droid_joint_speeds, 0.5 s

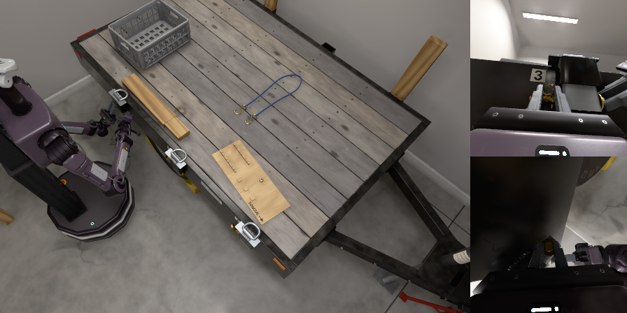R joints 14 29 -54 99 -14 -15 153, 468 80 641, 50 76 -43, -66 1 -75, 18. L joints -4 0 -1 50 -14 93 -14, 451 204 641, 67 0 74, 0 -100 1, 23. Torso joints 552. Base. Camera 121 -1176 2246, 35 33 -88, 73 -68 4

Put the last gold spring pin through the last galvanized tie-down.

[0.00, 0.00, 0.00, 0.00, -0.01, 0.00, 0.01, 0.70, -0.04, 0.00, 0.01, 0.06, -0.01, -0.01, 0.00, 0.70, 0.000, 0.000, 0.000, 0.000]
